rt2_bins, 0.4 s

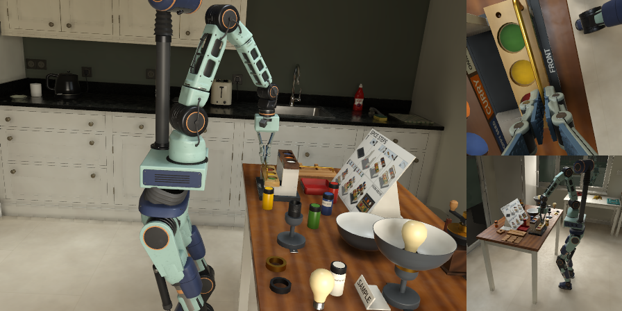R 333 214 132, 4 1 -100, -100 0 -4, 4. Base. Camera 144 -1405 624, 3 96 -29, 100 -2 6

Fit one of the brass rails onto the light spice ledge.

0 128 128 114 128 128 128 255 128 128 128
